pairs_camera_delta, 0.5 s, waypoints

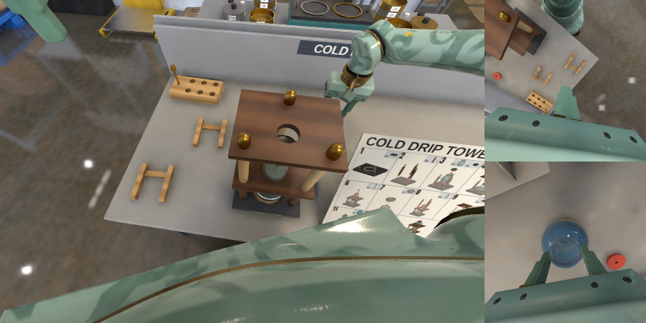R 291 -162 602, 0 46 89, -97 -21 11, 57. L -211 -147 204, 0 46 89, -96 24 -12, 0. Base. Camera 1296, 0 -46 -89

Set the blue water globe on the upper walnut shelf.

R: position x=-21 y=-68 z=-182 rotation rx=+0.3 ry=+4.2 rz=+8.2 grip=-10 | L: position x=-1 y=+0 z=+0 rotation rx=+0.1 ry=-0.3 rz=+0.1 | base forward=+0 left=+0 turn_left=+0.0
